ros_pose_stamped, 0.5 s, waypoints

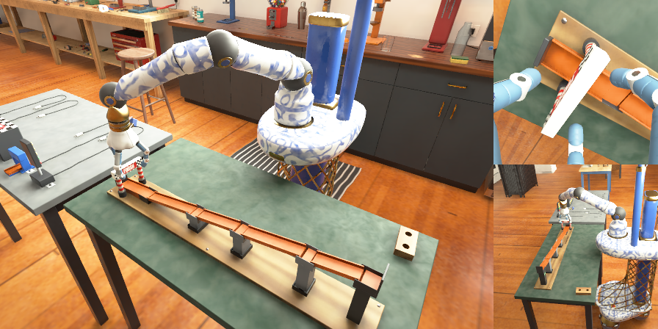R 565 -328 911, 0 -9 -100, -2 100 -9, 79, tips 0 -47 146, 41 24 147, -41 24 146. Base. Camera 1011 475 1495, -67 -48 -57, -58 81 0
pose: {position: {x: 0.5646, y: -0.3275, z: 0.9109}, orientation: {x: -0.008, y: 0.999, z: -0.045, w: 0.000}}
gripper: {position: 0.0787}
thumb: {thumb_x: 0.0000, thumb_y: -0.0475, thumb_z: 0.1463}
index: {index_x: 0.0406, index_y: 0.0235, index_z: 0.1466}
middle: {middle_x: -0.0412, middle_y: 0.0238, middle_z: 0.1465}
base: {forward: 0.0000, left: 0.0000, turn_left: 0.000}

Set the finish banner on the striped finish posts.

pose: {position: {x: 0.5228, y: -0.3024, z: 0.9890}, orientation: {x: -0.007, y: 1.000, z: -0.022, w: 0.002}}
gripper: {position: 0.0792}
thumb: {thumb_x: 0.0000, thumb_y: -0.0477, thumb_z: 0.1463}
index: {index_x: 0.0410, index_y: 0.0236, index_z: 0.1467}
middle: {middle_x: -0.0416, middle_y: 0.0236, middle_z: 0.1465}
